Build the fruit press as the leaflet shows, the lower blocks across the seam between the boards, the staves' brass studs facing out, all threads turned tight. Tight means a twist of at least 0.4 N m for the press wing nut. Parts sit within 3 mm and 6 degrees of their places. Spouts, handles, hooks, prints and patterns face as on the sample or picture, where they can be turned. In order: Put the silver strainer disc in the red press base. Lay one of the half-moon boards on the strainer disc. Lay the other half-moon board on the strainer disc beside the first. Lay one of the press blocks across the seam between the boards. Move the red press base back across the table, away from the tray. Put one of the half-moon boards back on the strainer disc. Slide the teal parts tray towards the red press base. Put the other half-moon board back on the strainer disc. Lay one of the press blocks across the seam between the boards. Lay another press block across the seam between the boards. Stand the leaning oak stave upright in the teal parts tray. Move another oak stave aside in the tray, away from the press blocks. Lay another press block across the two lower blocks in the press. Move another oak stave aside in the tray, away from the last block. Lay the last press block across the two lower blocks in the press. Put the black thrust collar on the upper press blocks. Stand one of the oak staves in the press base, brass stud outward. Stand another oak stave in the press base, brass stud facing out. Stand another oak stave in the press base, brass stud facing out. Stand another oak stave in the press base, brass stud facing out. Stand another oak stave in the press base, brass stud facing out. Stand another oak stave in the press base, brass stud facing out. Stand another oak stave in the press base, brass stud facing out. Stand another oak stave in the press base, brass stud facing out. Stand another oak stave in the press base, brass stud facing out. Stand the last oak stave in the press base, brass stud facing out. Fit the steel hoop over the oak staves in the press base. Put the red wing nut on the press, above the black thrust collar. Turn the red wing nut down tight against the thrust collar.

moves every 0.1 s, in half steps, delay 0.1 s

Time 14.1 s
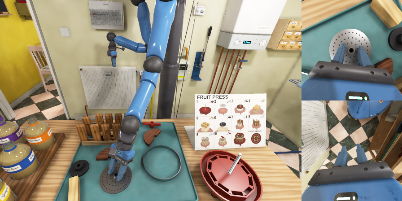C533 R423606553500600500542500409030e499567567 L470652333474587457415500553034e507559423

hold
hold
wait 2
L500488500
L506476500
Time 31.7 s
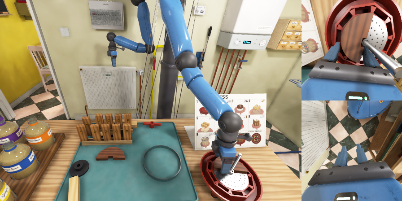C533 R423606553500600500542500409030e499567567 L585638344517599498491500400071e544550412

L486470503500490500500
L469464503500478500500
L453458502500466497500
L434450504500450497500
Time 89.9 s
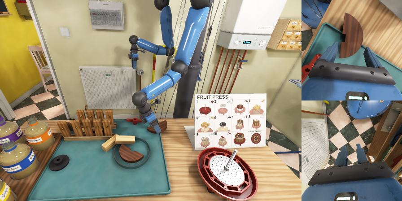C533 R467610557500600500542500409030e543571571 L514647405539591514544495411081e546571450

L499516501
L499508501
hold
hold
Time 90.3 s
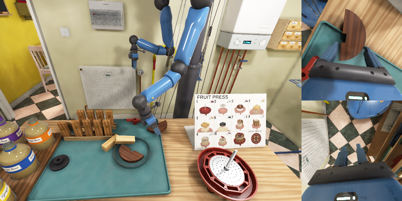C533 R467610557500600500542500409030e543571571 L514651405539591514544495410081e545571450

L501498499500500500460
L501500499500500500460
L500500500500500500460
L500500500500500500460
L500498500500500500490
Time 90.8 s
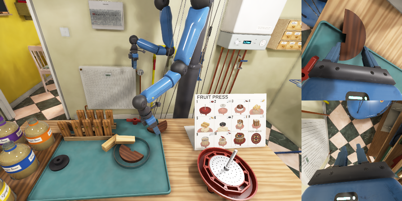C533 R467610557500600500542500409030e543571571 L515651405539591514544495411064e545571450

L500498500500500500490
L500500500500500500490
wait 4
L500486500
L503474497
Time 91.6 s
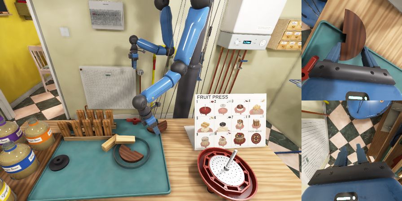C533 R467610557500600500542500409030e543571571 L514651405539591514544495411063e545571450

L508466486500502500500
L514462469501506501500
L524456448501510501500
L535450431500512503500
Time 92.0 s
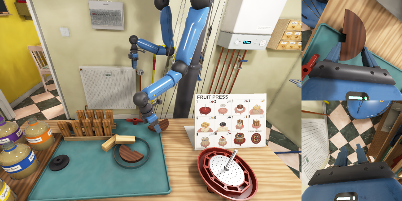C533 R467610557500600500542500409030e543571571 L516644402539591513542495410063e547571450

L548452415499516504500
L558458405500520503500
L563468399500522503500
L567476398499524504500
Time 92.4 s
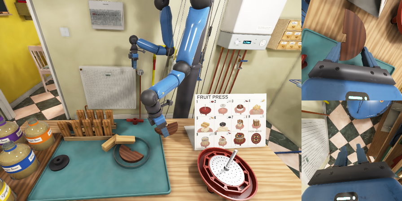C533 R467610557500600500542500409030e543571571 L526635384537592509531497405063e548570445

L567482398500524506500
L566486397501524504500
L562488392501524504500
L559490392500524506500
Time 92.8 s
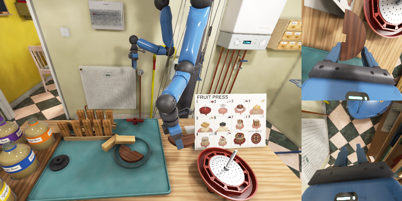C533 R467610557500600500542500409030e543571571 L541630361534594504514498401063e550566433

L559490392500524506500
L559488395501522504500
L562490404500518503500
L568496421500514503500
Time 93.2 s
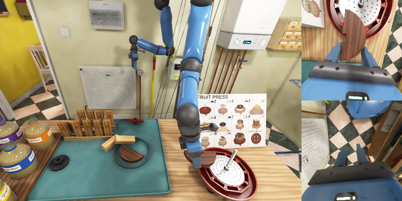C533 R467610557500600500542500409030e543571571 L555628338531595499497500400063e553557416

L576506452500508503500
L579514480
L574522505
L561526518
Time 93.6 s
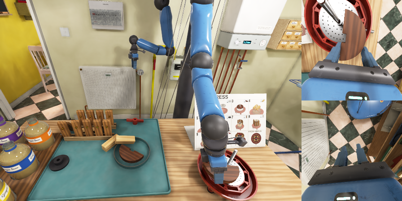C533 R467610556500600500542500409030e543571571 L572630327529596498490501400063e560548404

L538526518
L517520511
L506512506
L501506501
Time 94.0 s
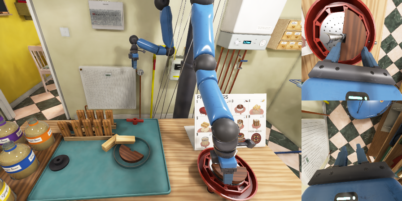C533 R467610557500600500542500409030e543571571 L581635330529596497490500400063e564550406

hold
hold
hold
hold
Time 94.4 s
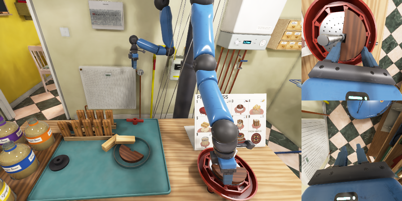C533 R467610557500600500542500409030e543571571 L581636330529596497490500400063e564550406

hold
L500506503500502500500
L500512506
L501512504
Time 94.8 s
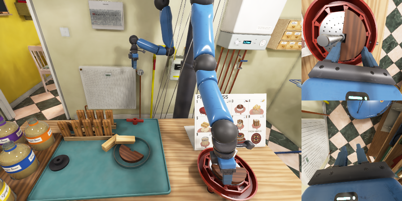C533 R467610557500600500542500409030e543571571 L581637331529596497490500401063e564550406

L500508500499500501510
L500504500499500501508
hold
hold
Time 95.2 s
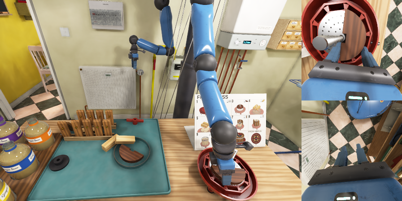C533 R467610557500600500542500409030e543571571 L581639331529596497489500401063e564550406

hold
hold
hold
hold
L500484500
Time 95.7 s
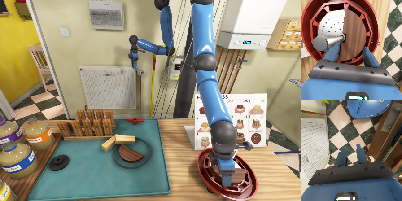C533 R467610557500600500542500409030e543571571 L581639331528596497489500401071e564550406

L499472501
L493472504500496500500
L486476511500490500500
L469476520500478503500
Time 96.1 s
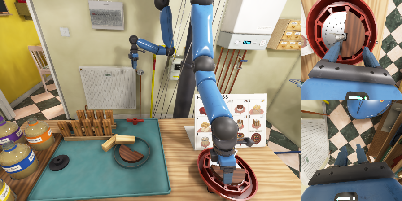C533 R467610557500600500542500409030e543571571 L580634332528596497492500400071e564553409

L452480531500464506460
L434480538500450508460
L422484547500436511460
L418494546497428511462
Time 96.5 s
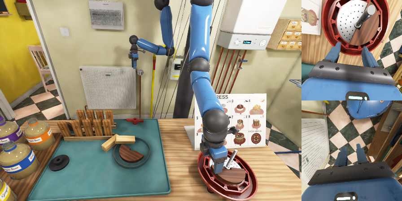C533 R467610557500600500542500409030e543571571 L568629339523597505523499403059e561556414

L418506543494426511500
L421518537494426511500
L424528534493426510500
L428534533492424509500
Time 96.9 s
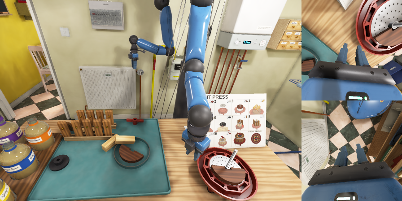C533 R467610557500600500542500409030e543571571 L550631347511599510571499430028e557560419

L429540534490424507500
L428544536489426506500
L429546537487430504500
L441544531489444503500
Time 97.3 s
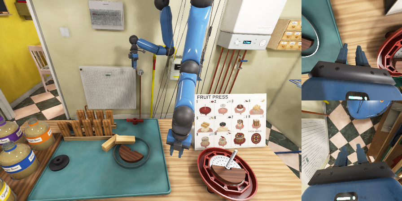C533 R467610557500600500542500409030e543571571 L534641355502600505598499479028e554563426

L452538526493458501500
L469528517496472501500
L484520510497484500500
L493510504
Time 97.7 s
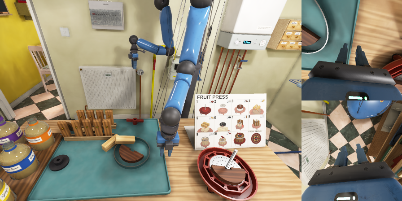C533 R467610557500600500542500409030e543571571 L525648360500600500600500507028e551566431

L499504501500498500500
L500500500
hold
hold
L503512500
